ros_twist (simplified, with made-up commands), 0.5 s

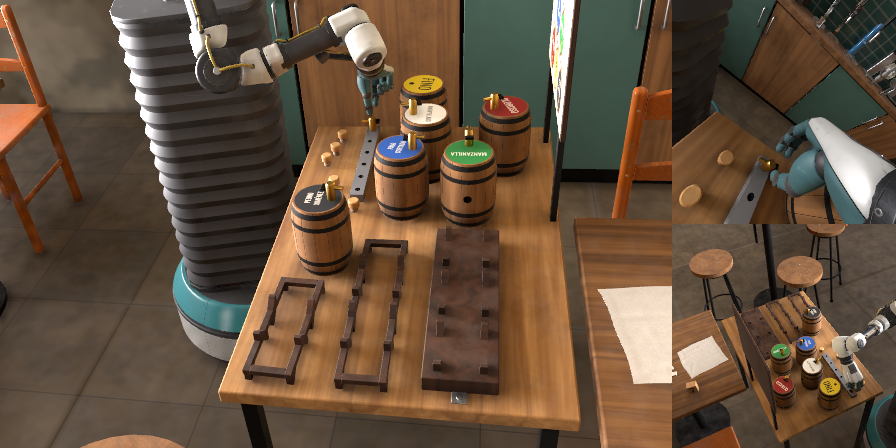R 370 -246 89, 0 0 -100, 23 97 0, 27, tips 15 26 125, 24 67 125, 6 68 125, -10 40 66, -22 39 60. Base. Camera 235 -1785 918, 1 80 -60, 99 -8 -10

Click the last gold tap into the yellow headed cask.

twist: {linear: {x: 0.002, y: 0.005, z: -0.072}, angular: {x: 0.00, y: 0.00, z: 0.05}}
gripper: {position: 0.027}
thumb: {thumb_x: 0.000, thumb_y: 0.000, thumb_z: 0.000}
index: {index_x: 0.000, index_y: 0.000, index_z: 0.000}
middle: {middle_x: 0.000, middle_y: 0.000, middle_z: 0.000}
ring: {ring_x: 0.000, ring_y: 0.000, ring_z: 0.000}
little: {little_x: 0.000, little_y: 0.000, little_z: 0.000}
cmd_vel: {linear: {x: 0.000, y: 0.000}, angular: {z: 0.000}}
